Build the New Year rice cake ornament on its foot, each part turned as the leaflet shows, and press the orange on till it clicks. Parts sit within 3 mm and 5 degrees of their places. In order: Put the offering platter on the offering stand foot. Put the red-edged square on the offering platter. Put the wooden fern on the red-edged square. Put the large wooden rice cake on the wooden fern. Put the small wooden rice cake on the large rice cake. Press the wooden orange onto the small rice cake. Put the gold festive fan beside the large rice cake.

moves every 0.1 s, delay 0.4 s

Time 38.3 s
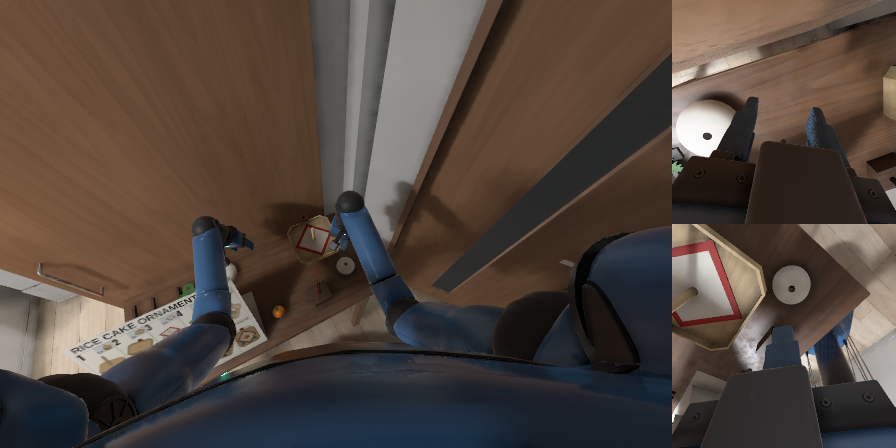C558 R509693345495600496596503472000e542648277 L411713353513597521599486502054e434645268

R512489487504499499500 L455507475494490503500
R509491490503499499500 L456508475494489502500
R506494493 L456508475494489503500
R504497496501500500500 L458508476495490503500
R502499498 L463508479495492503500
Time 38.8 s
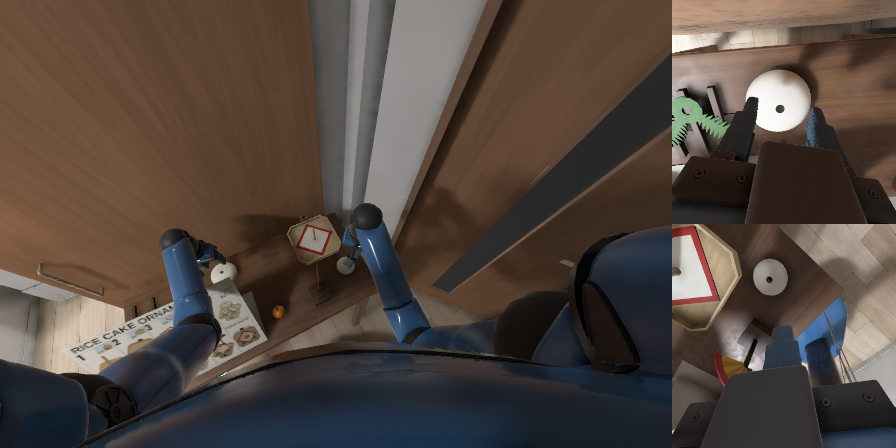C558 R518685335496600506597506476000e549651262 L386718339507599511597491523054e426644267

L470508482496493503500
L480508488498495502500
L489506493499497501500
L496503498
hold
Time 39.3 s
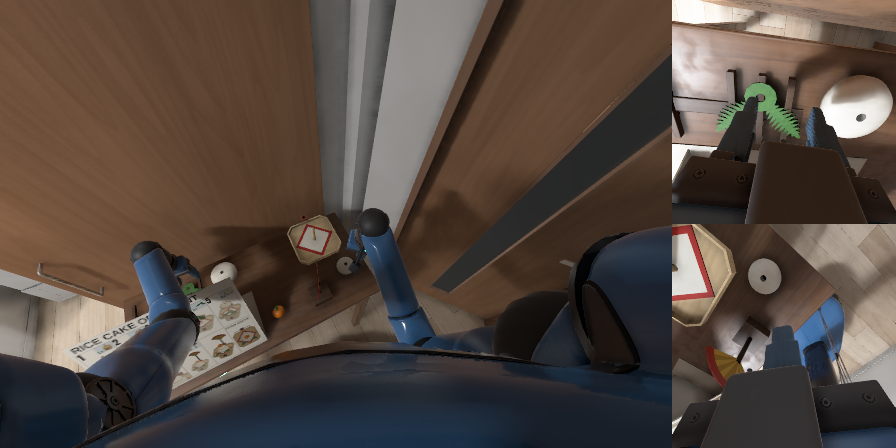C558 R521682332496599509597506477000e551651257 L364722325501600502591498541054e416640268

hold
hold
hold
hold
hold
hold
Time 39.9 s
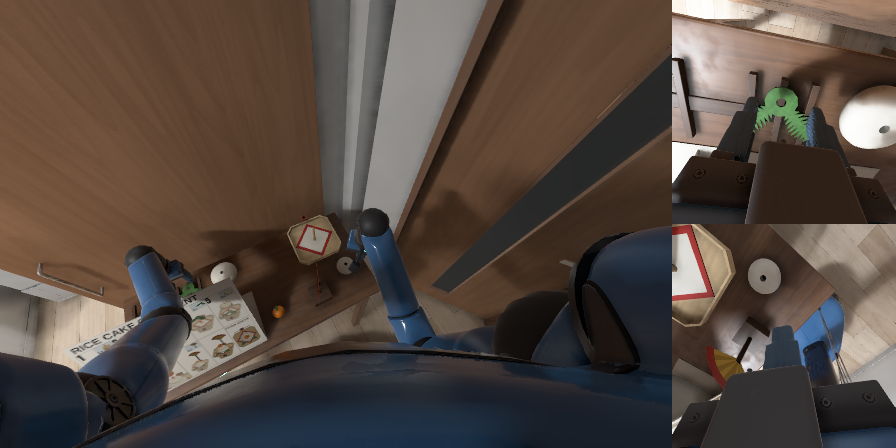C558 R521683332496600509597506477000e551651257 L360725323500600500589500545054e412638269

L500504500499500500500
L500509500
L499516501
L498521500
L498517500
L500511500
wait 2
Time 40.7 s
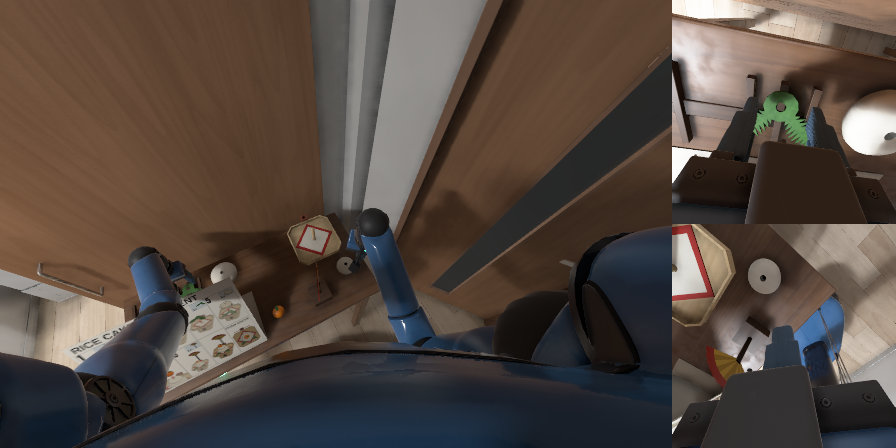C558 R521682332496600509597506477000e551651257 L360729323500600500589500545054e410635272

L500500499500500500460
L500500499500500500460
L500500500500500500460
L500500500500500500460
L500500500500500500490
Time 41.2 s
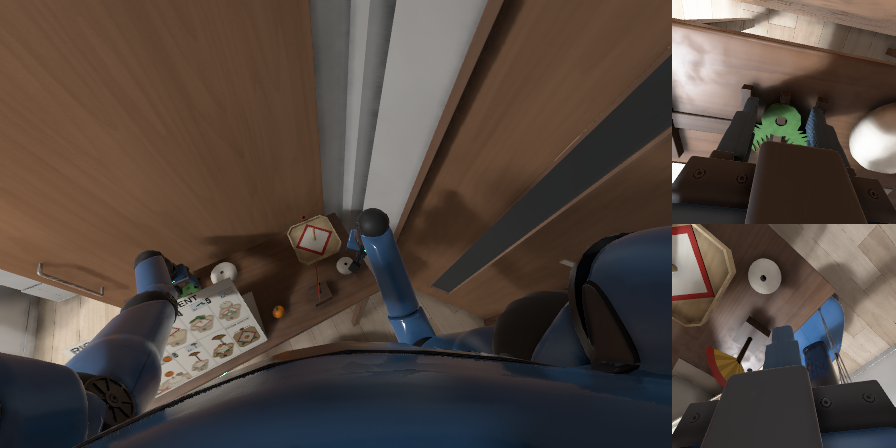C558 R521683332496600509597506477000e551651257 L359734323500600500589500545054e406631276

L500500500500500500490
L500500500500500500490
hold
hold
hold
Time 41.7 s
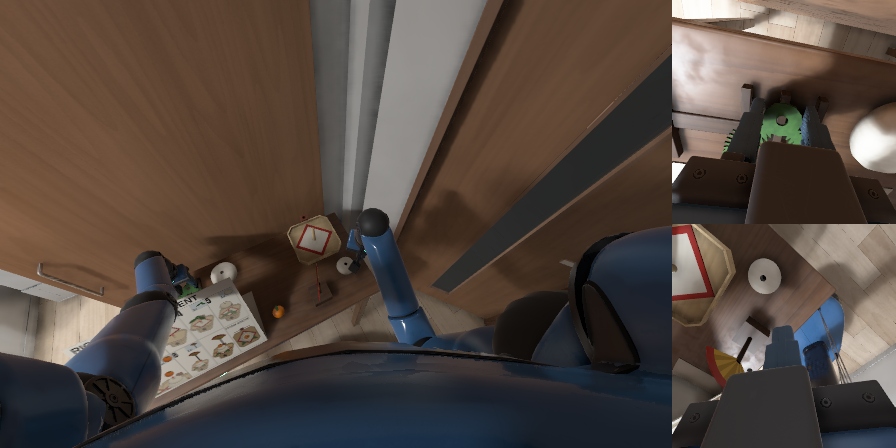C558 R521683332496600509597506477000e551651257 L359735323500600500589500545042e406631276

hold
L500493500
L502486501
L509476503
L518468506
L531469510
L541474514
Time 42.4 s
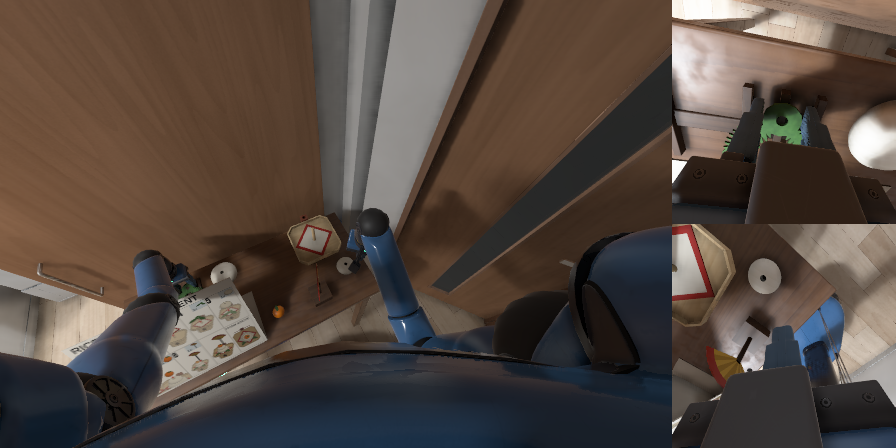C558 R521683332496600509597506477000e551651257 L359733323500600500589500545042e407632275

L546480517
L548485518
L549487518
L548487518
L548487518
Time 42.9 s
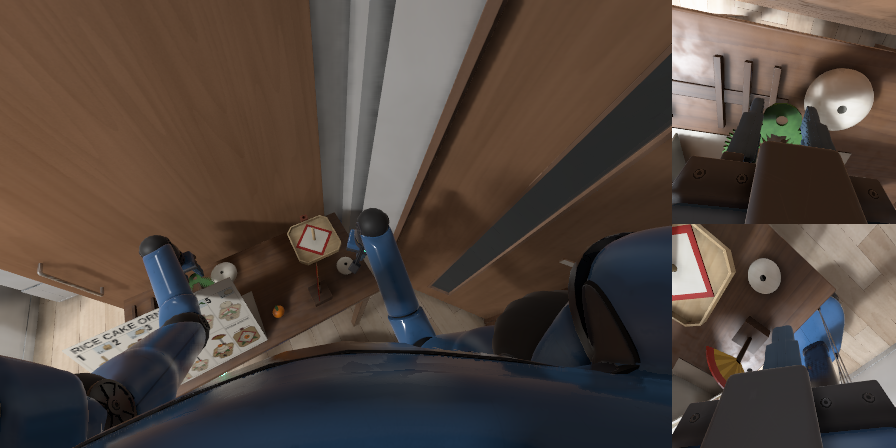C558 R521682332496600509597506477000e551651257 L374717328499600500589501545042e421642267

L549487517
L548486517
L548486518
L548487518
L547486518
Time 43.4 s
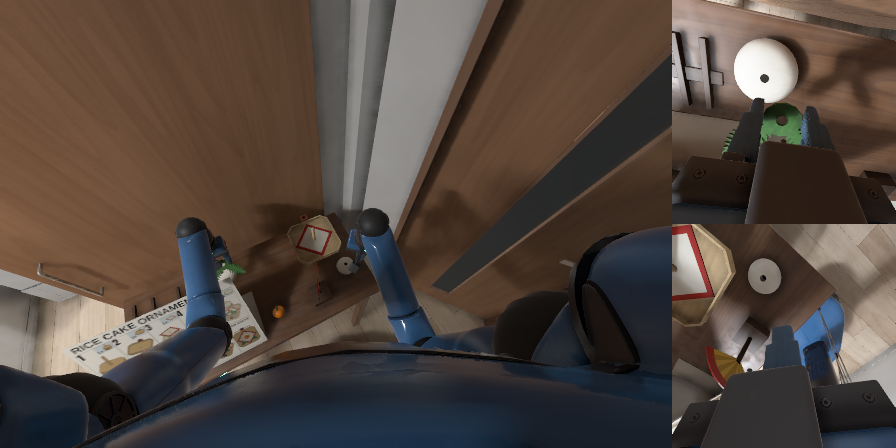C558 R521683332496600509597506477000e551651257 L401710338499600499589501545042e432645265

L547486518
L548487518
L548487517
L548486517
L547486518
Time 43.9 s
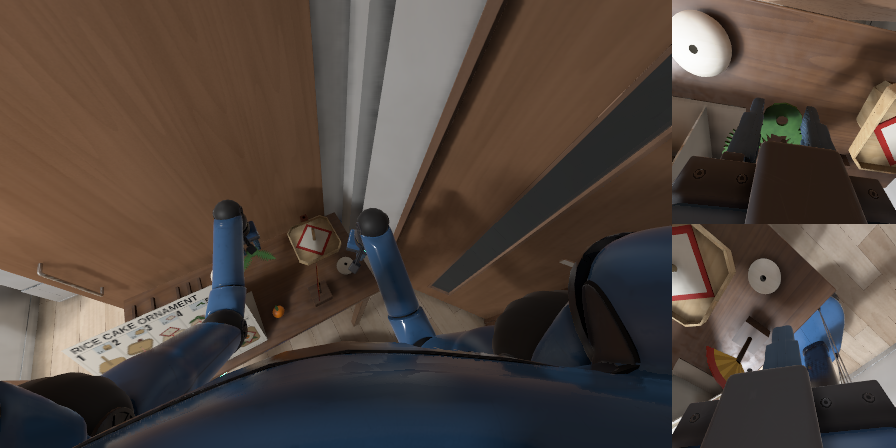C558 R521683332496600509597506477000e551651257 L425703347499600499589501545042e440645269

L547486518
L547487517
L547488517
L544493516
L538499514
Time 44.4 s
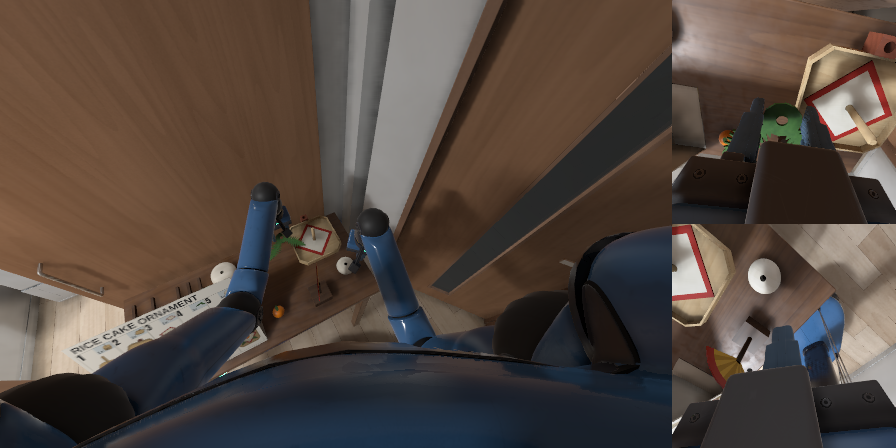C558 R521683332496600509597506477000e551651257 L454695358499600499589501545042e448641278

L524506509
L511509504
L503506501
hold
hold
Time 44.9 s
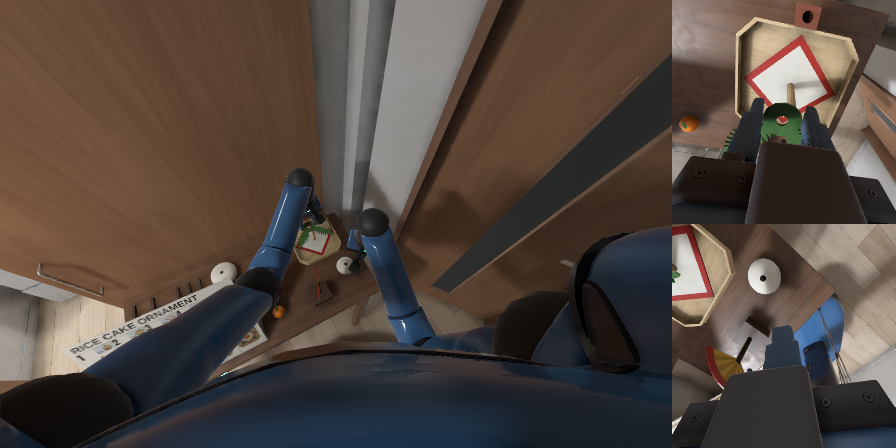C558 R521683332496600509597506477000e551651257 L476691366499600499589501545042e458633289

L500500499
hold
hold
L500503499
L499507499500501500500
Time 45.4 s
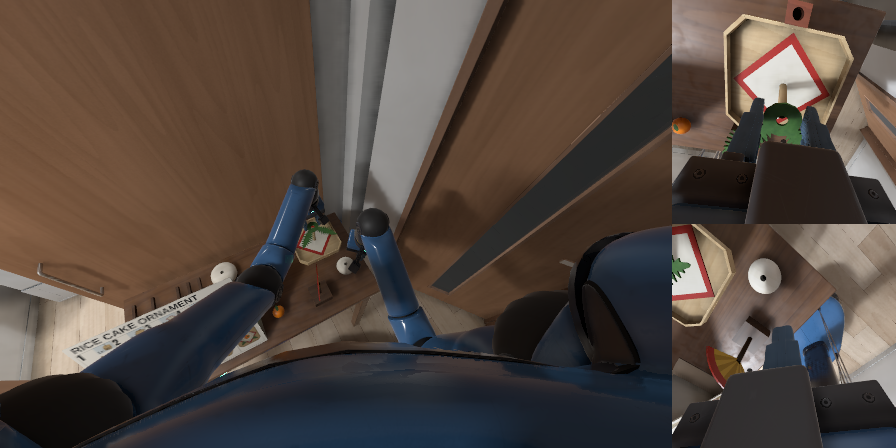C558 R521682332496600509597506477000e551651257 L479694368500600500589500545042e460632290

L499510499
L500512500
L500518500
L500523500
L500525500
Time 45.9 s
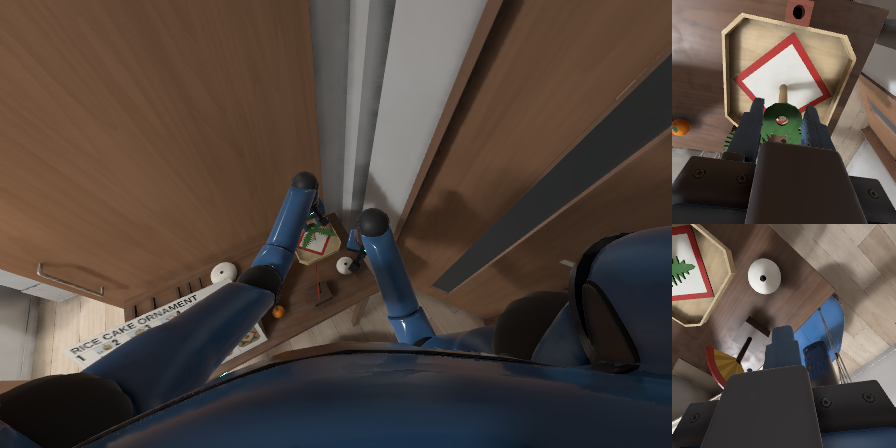C558 R521683332496600509597506477000e551651257 L479696367500600499590500544042e460632290

L500524500
L500522500
L500520500
L500514500
L500509499500500500512
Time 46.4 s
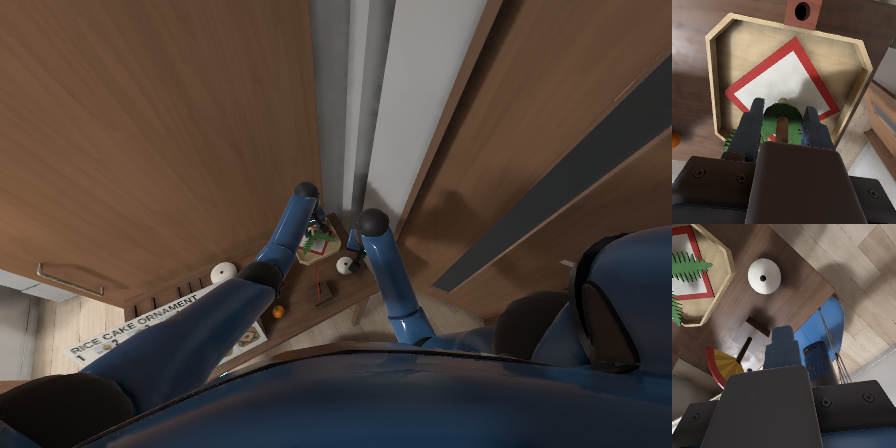C558 R521683332496600509597506477000e551651257 L479708367500600499590501544042e460630292

L500504500
L500501500
hold
hold
hold
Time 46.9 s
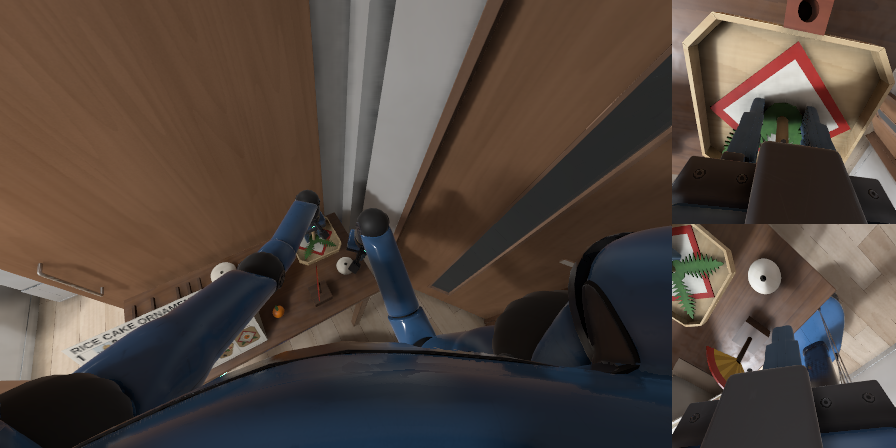C558 R521683332496600509597506477000e551651257 L479716367500600499590501544042e461627296

L501495500
L501488500
L500478499
L498468499
R498499499 L495461496500502500500
R496499499 L490458493499505499500
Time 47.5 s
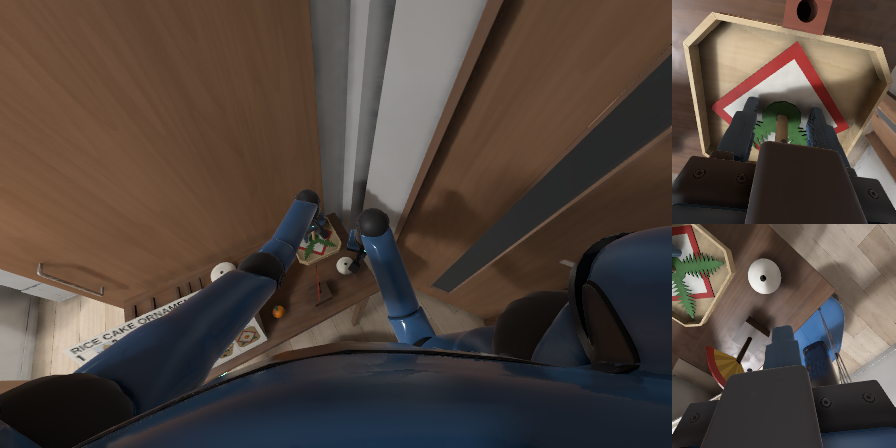C558 R521683332496600509597506477000e551651257 L479715367500600499590500544054e461627296

R488499499499500500500 L482464488498508499500
R479498500 L475473483498511499460
R468497500499499501500 L470486480498513499460
R460497499498499501500 L468495479498514499460
R459496498498500501500 L471500480498513499500
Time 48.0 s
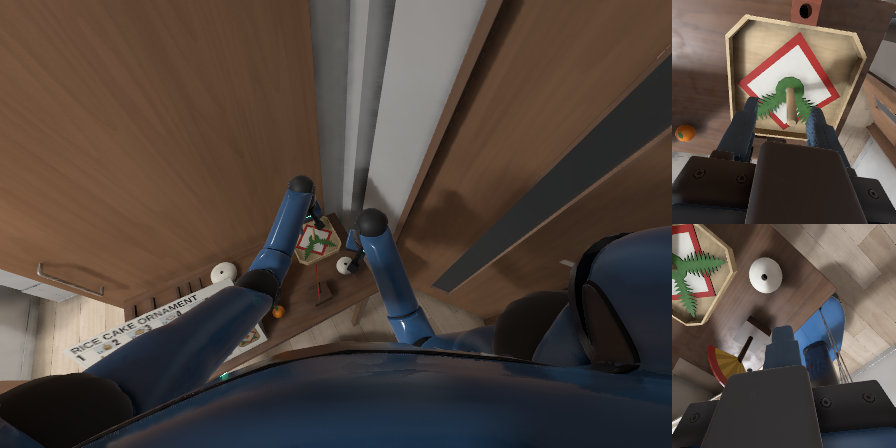C558 R519682332496600509597506477000e551651257 L476696365501600499592500539054e458633288

R464497498 L477503484498510499460
R475498499499500501500 L485505490498507499471
R486498500 L493505494499504500500
R494499500 L498503497
R499500499500500501500
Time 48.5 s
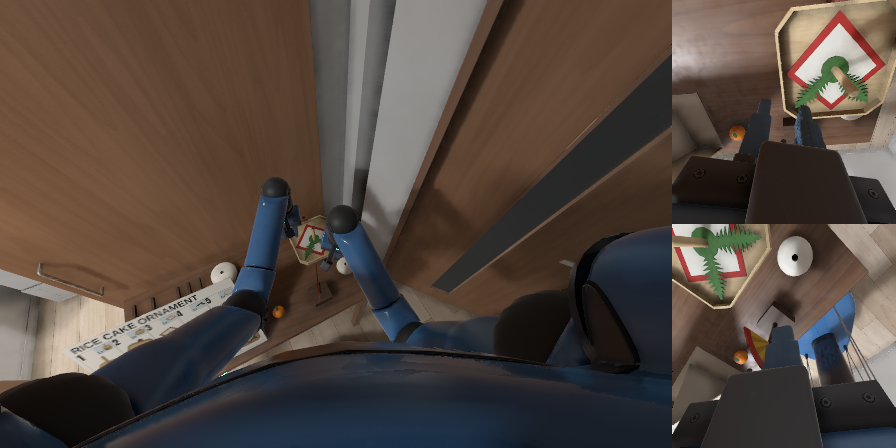C558 R502681331495600506597506477000e545650264 L462690355502600496598498518028e451640278

hold
hold
hold
hold
B502503504
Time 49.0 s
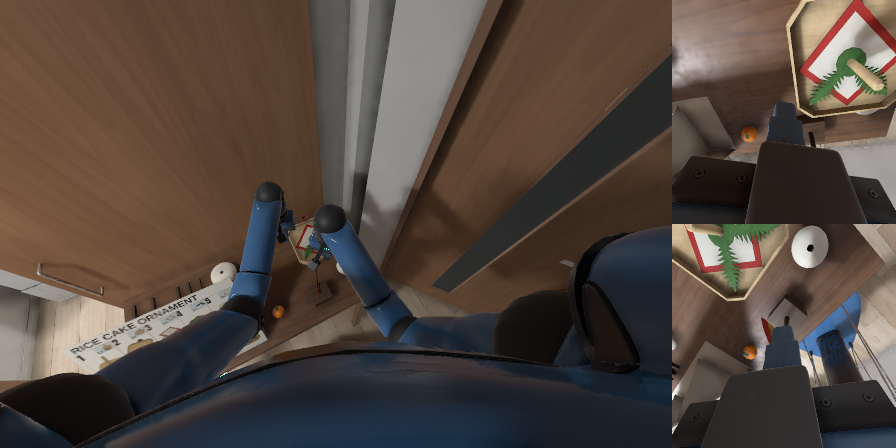C558 R494681331494600505597507477000e542650267 L457692352503600495599498512000e449642276

B507511518
B513522535
B519532550
B522538558
B522539559
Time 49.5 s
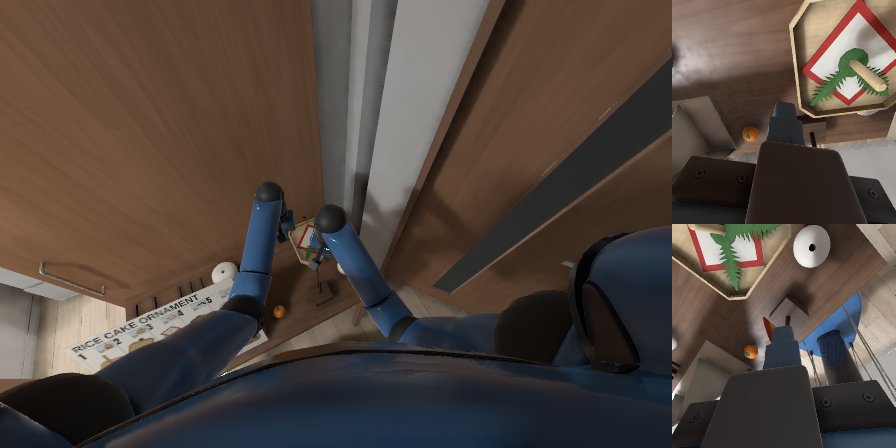C558 R494680331494600505597507477000e542650267 L457692352502600495599498512000e449642276

B519535553
B515527542
B508514524
hold
hold
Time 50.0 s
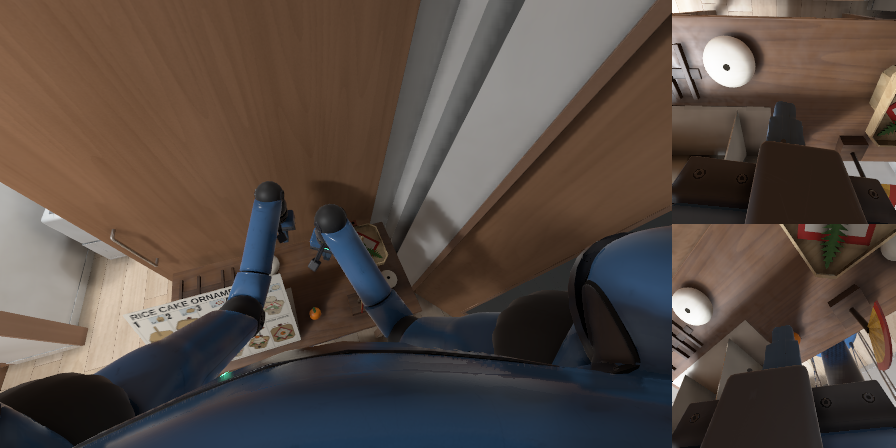C559 R495681330494600505597507477000e547650264 L458693351503600494599498512000e455642274

hold
hold
hold
R495500501
hold
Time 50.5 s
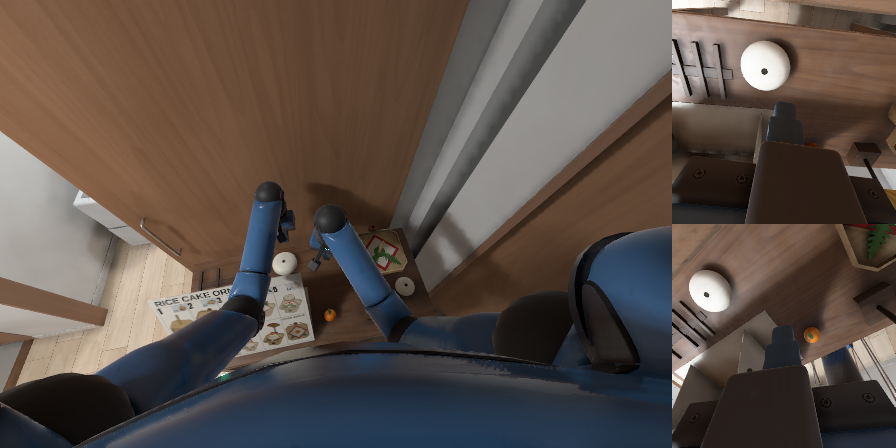C558 R494680331494600505597507477000e541650268 L457692353503600495599498512000e448642277

hold
hold
hold
R497504505 L497503500500501500500
R492509510 L491506500500502500500
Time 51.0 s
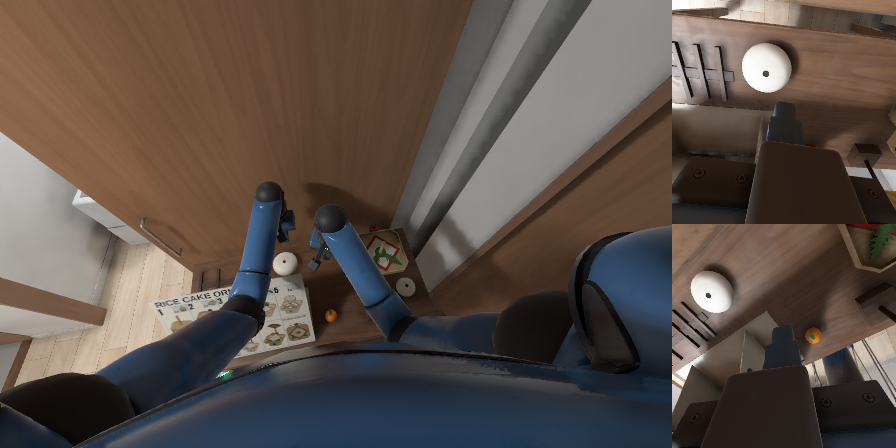C558 R495681331494600505597507477000e544650267 L458693352503600495599498512000e451642276

R490517517 L487511499499503499500
R489525524499500500500 L486517499499505499500
R486532527 L484523499499507499500
R483536528500500501500 L481527498499509499500
R479538523500500501500 L477530498500510499500
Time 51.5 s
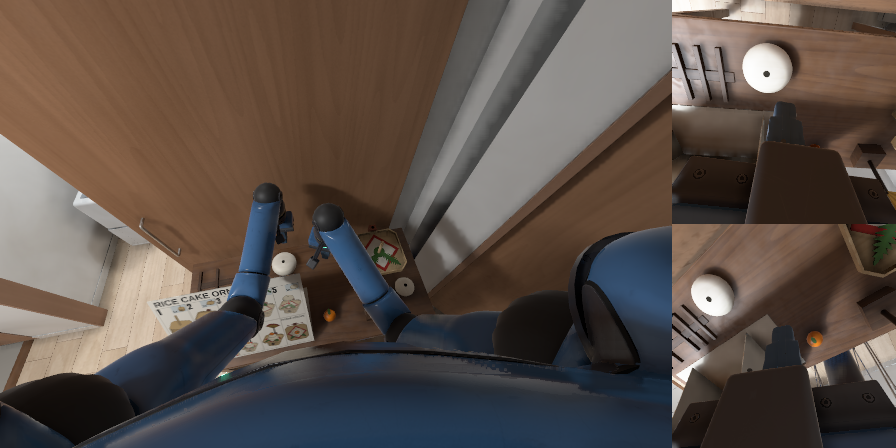C558 R493683334494600505597507477000e541649269 L455694352503600494600498509000e449642276

R475539515499500501500 L476531498500511498500
R470538503 L476531497499510498500
R467536493500500501500 L477529497499509499500
R469532487 L481523498500508499500
R474527487500500501500 L486517499500506499500
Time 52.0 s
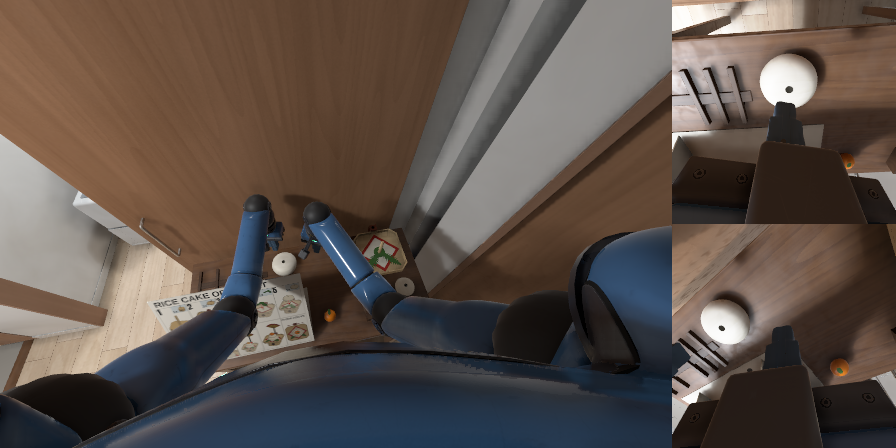C558 R483703347494600503597507477000e534645279 L444709351504600492600495493000e445642276

R483520491 L492512498500504500500
R491514495 L495507499500503500500
R497507498
hold
hold
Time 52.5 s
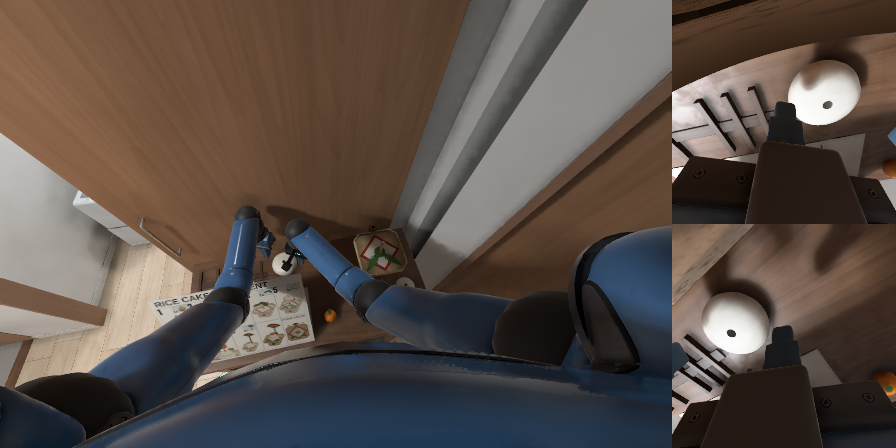C558 R468721343493600502597507477000e524640285 L435722350506599490597492479000e441639280

hold
hold
L500500500
R499500500
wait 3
R500505500500500502500 L500506500
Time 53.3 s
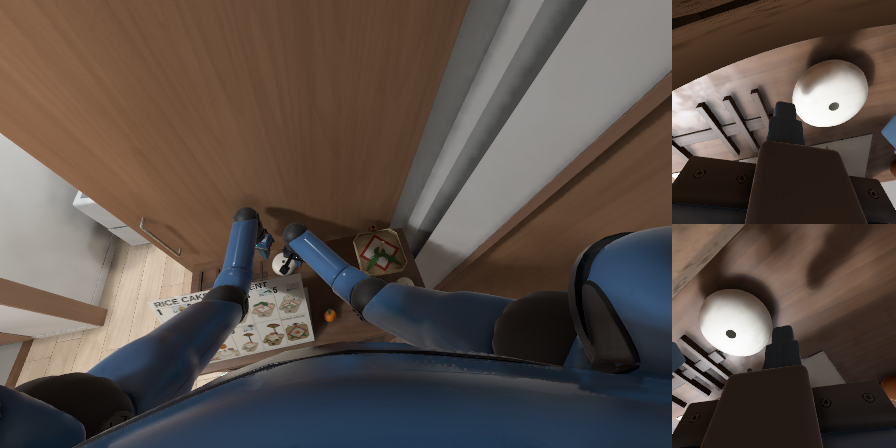C558 R466724343493600502597508477000e522639286 L434723350506599490597492477000e440639281

R499512500501500503500 L499513500501500500500
R500519500501500503500 L499521500
R499523501501500503500 L499525501
R499521501500500502500 L500521501
R499516500 L501514500
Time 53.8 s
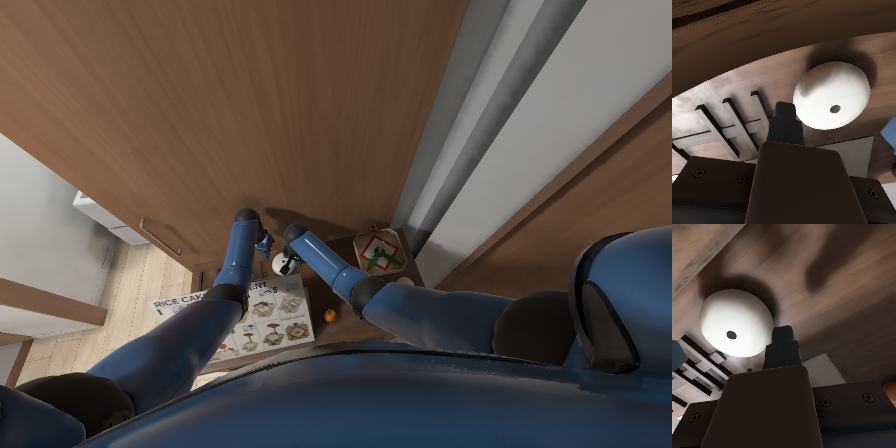C558 R466724343491600502597509477000e522639286 L434724350506599490597492477000e440638282

R498508501 L503507499
R496502500 L504501498
R495500500 L505499498
R495499501 L505499498
R496499501 L504500499
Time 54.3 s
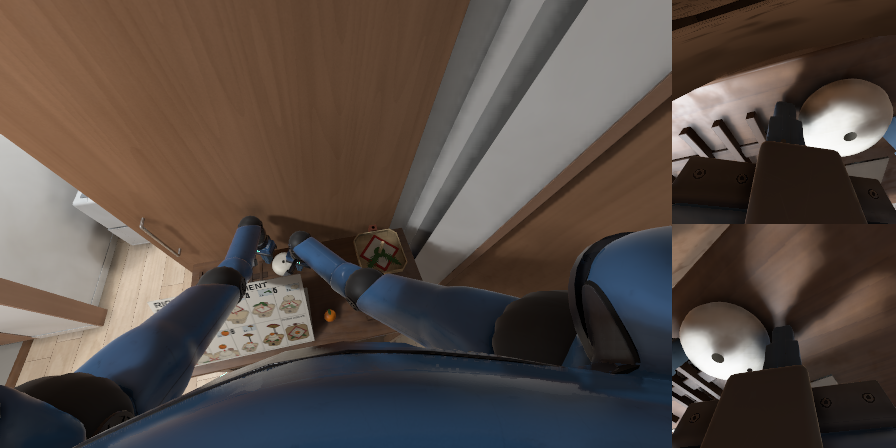C558 R465736343488599502596513477000e519636290 L434736350506599490597492477000e439633289

R497500501 L503500499
R497500501 L503500499
hold
R497500501501500501500
hold
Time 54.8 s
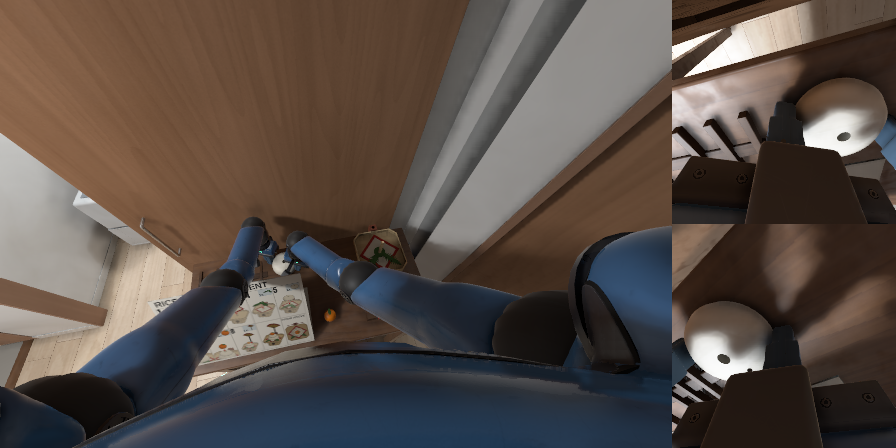C558 R463736344488599503597512477000e515633294 L435736350505599491597493477000e440634289

hold
R497494501 L503495499
R499487501 L505488499
R506478501 L512480498
R515471500 L521473496
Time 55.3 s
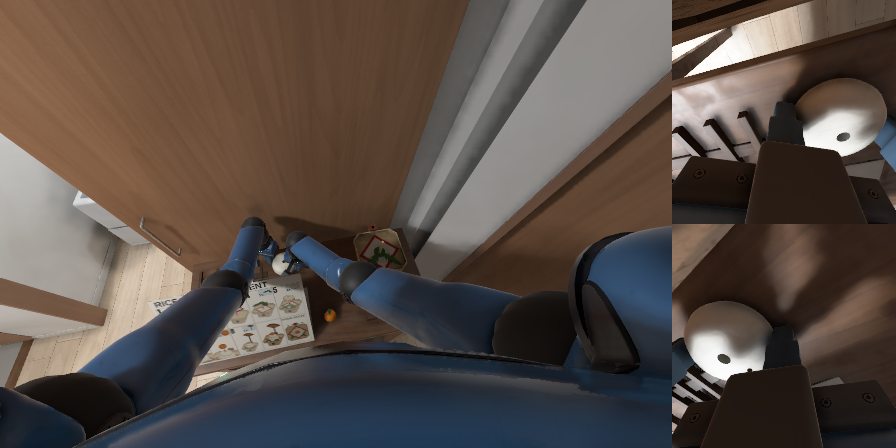C558 R463736344488599503597512477000e515633293 L435736350505599491597493477000e440634289

R525467500 L531469496
R533466500 L538467497
R538468501500498501500 L543469497499498499500
R540471503500495501500 L545473497499495499500
R542473506500493501500 L546476497499494498500
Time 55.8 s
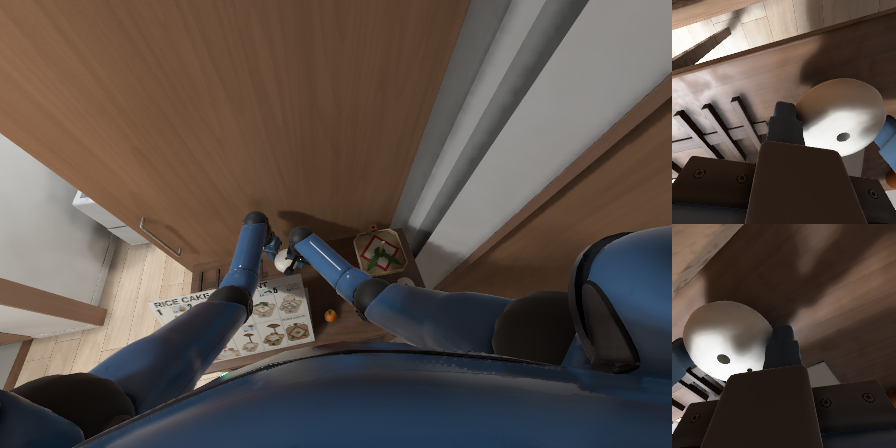C558 R469726343488599503597512477000e524640286 L441726349505599491597493477000e443639281

R543475507500492501500 L547477497500493498500
R543477507500491501500 L548478496500491499500
R544479507500489500500 L550479495499489498500
R545480508501488500500 L551480496499488498500
R545480509501488501500 L551480497500488498500
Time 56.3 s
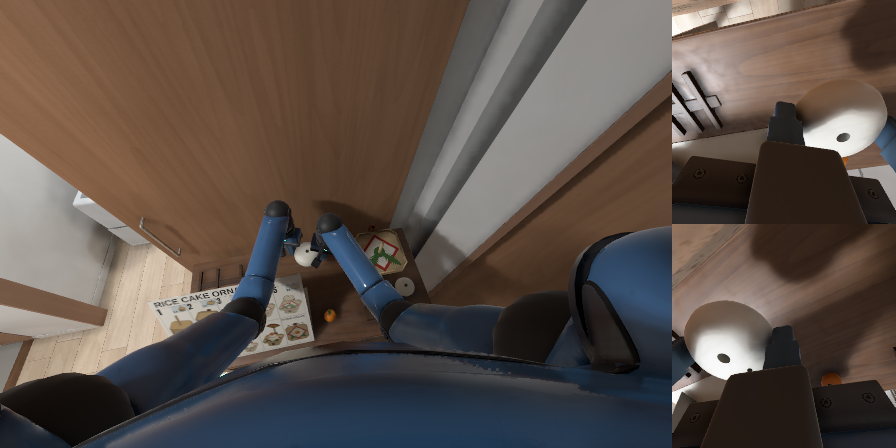C558 R492710344487599502598513485000e539647275 L463710349505600491599494484000e450642275

R545481510500487501500 L552481497500488498500
R545482510500487500500 L552482497499487498500
R544482510500486500500 L553482497499487499500
R544483510500486501500 L553482497500487499500
R544484509500486501500 L553483497500486498500
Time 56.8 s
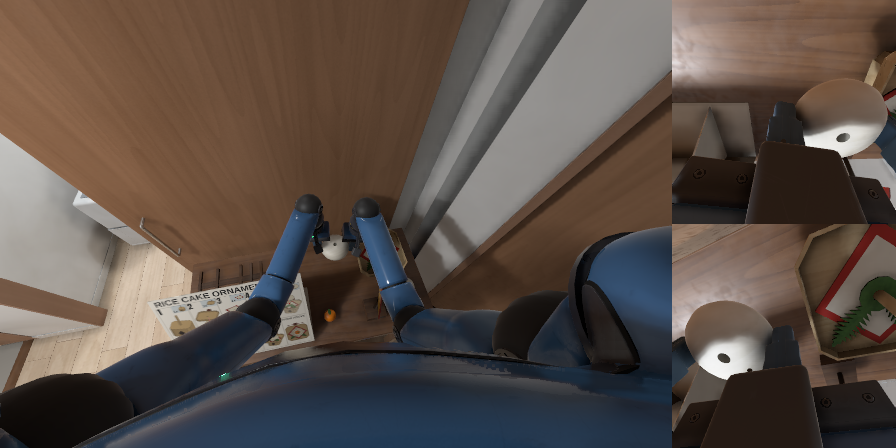C558 R517700349487599499599513506000e546649273 L489699347507600493600494506000e459641275

R543486508500486501500 L553485497500486498500
R538492508500487500500 L548490498501488498500
R531499506500489500500 L541497499501490498500
R519504503500492500500 L528502500500493498500
R508508501 L516506500500496498500
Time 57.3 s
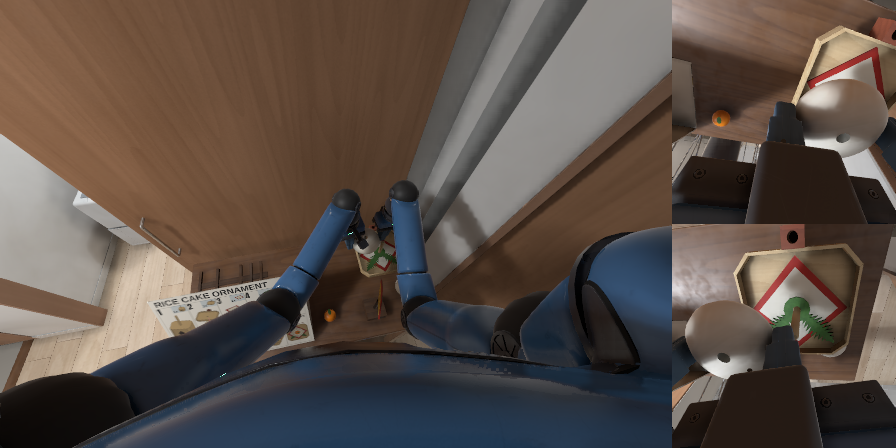C558 R543691355488599496594513531000e552648278 L516691345508600495595494532000e470637279

R501506499 L508504501
R498502498499499501500
L503498501
hold
hold
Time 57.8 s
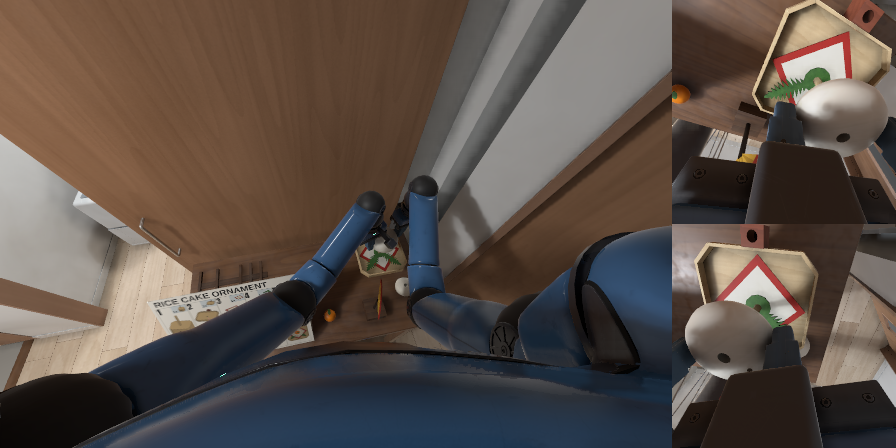C558 R555692358489599494589512544000e555646282 L530692344509600496589494545000e478632281

R498502498 L504501501
R498505498 L503504501
R498508498 L503506501
R497510498 L503508501
R497515498 L503514501
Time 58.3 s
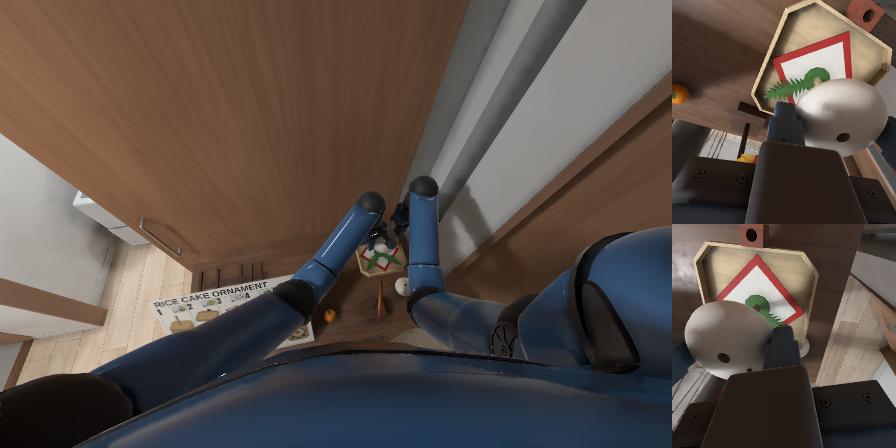C558 R556692358489599494589513545000e555646283 L530693344509599496589494545000e479632282

R498522497 L503521501
R498528497 L503526501
R497531498 L503529501
R497527498 L503524501
R497519497 L503517501
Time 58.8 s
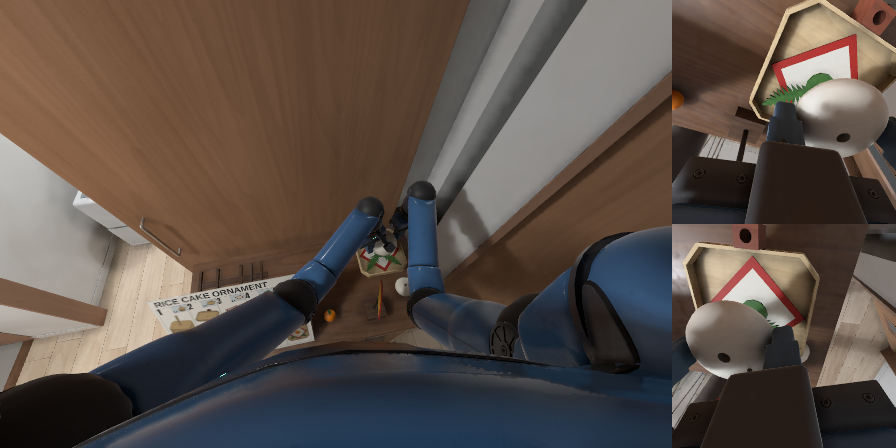C558 R556699358489599494589513545000e555647282 L531699344509599496589494545000e479631282

R497512497 L503510501
R498509497 L503506501
R499505498 L502503500
R500501499 L501500500
R501499500 L499499499
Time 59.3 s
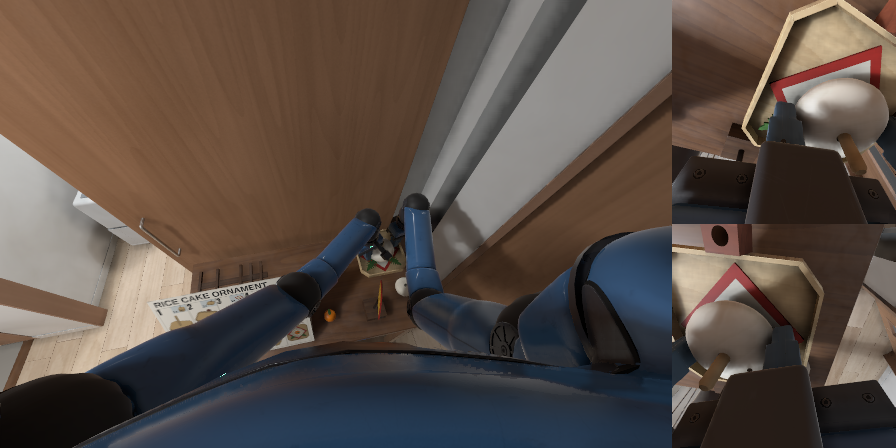C558 R556712358489599494589513545000e555647282 L530713344509599496589494545000e481628285

R503499501 L497498498
R503499501 L497499498
hold
hold
hold
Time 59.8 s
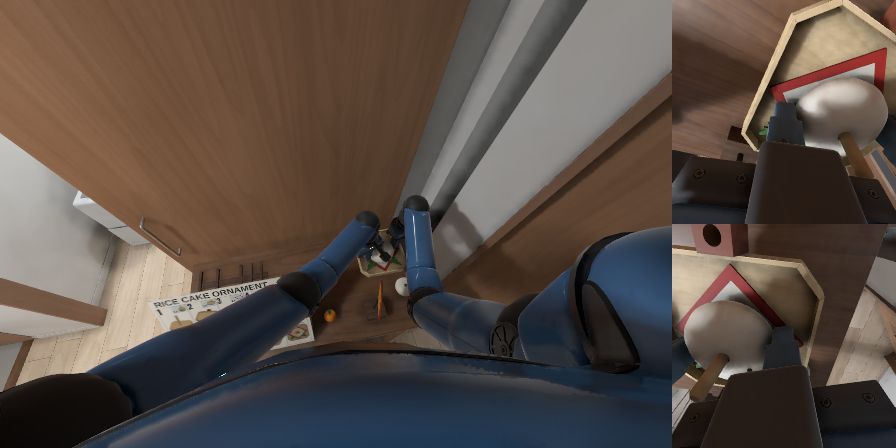C558 R556714358488599494588513545000e556646283 L530714344510599496589492545000e481628285

hold
L499499500
L498499500
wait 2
L500500499
hold
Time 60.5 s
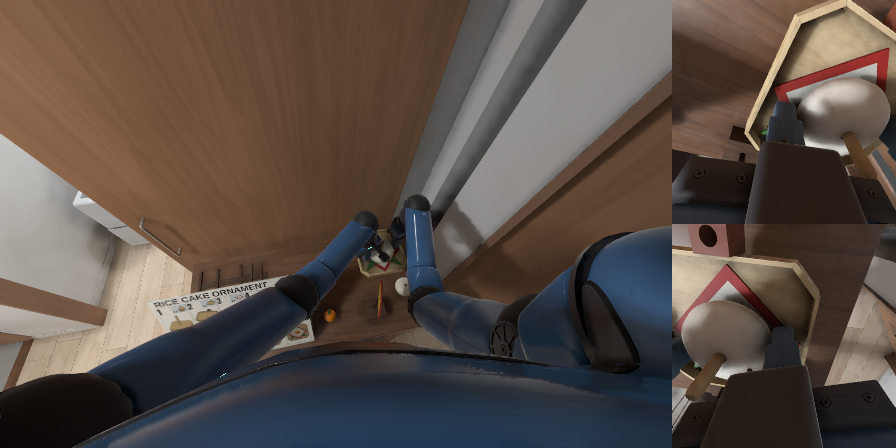C558 R557714358488599493588514545000e556646283 L529714344510599496589492545000e480629284

R500498500 L500498500
R500494500 L500492500
R500488499 L499487500
R500482498 L498482499
R501480497501500500500 L493480499
R503484492503498500500 L481482498500500501500
R505492484504497501500 L469486498501500502540
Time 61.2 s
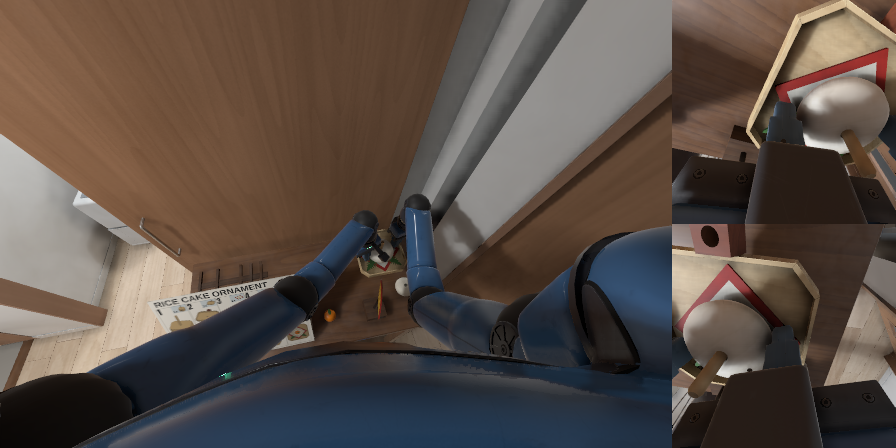C558 R557713358488599494588514545000e556646283 L529712344510599496589492545000e479630283

R507499475505496501500 L459489497501500502500
R508505468507494501500 L452490496500500502500
R510508464509492502500 L450492496500500503500
R511509462510492502540 L450494496501500503500
R512510462509493501540 L450494497501500503500
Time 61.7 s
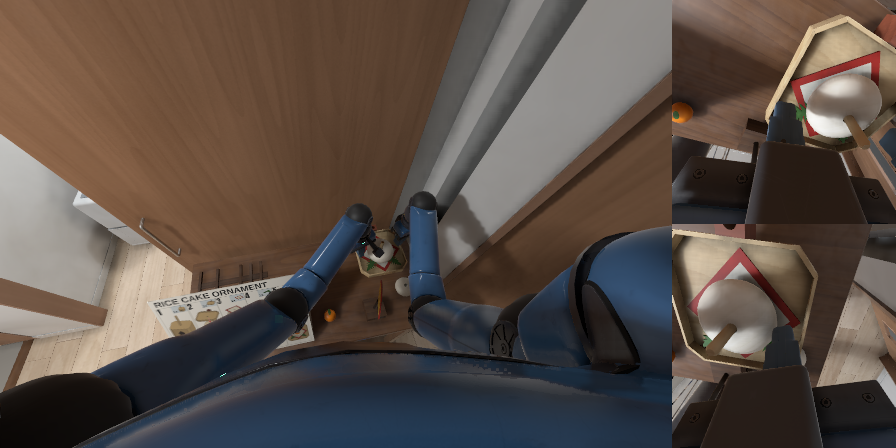C558 R558705354488599497587512547000e556648277 L521703343509600497589493545000e473636277

R511513464509493500540 L450494497501500503500
R509519470508494500540 L450495497500500503500
R506524478505496500540 L451495497500500503500
R504527487503497500540 L456495498501500503500
R502525494502499500540 L465496498
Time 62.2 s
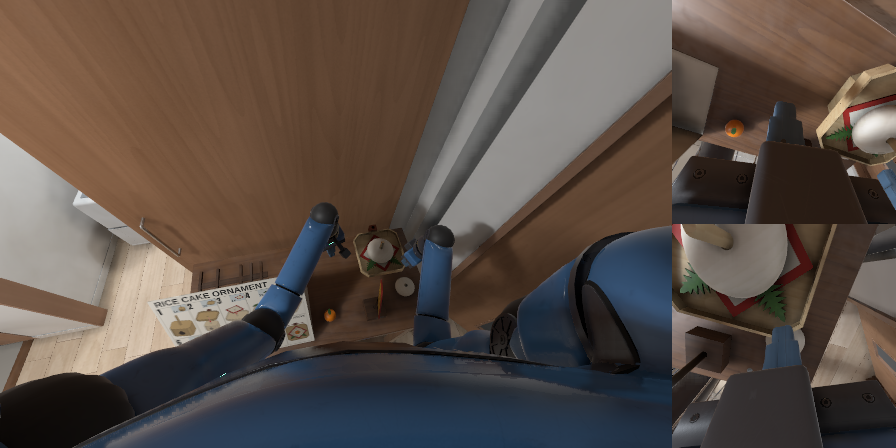C558 R564709335484598512580506560000e552651251 L494698342505600499589496545000e460644269

R501518497501500500540 L476498499
R501510499500500499527 L487499500500500501500
L495499500
R500500500500500500500
hold
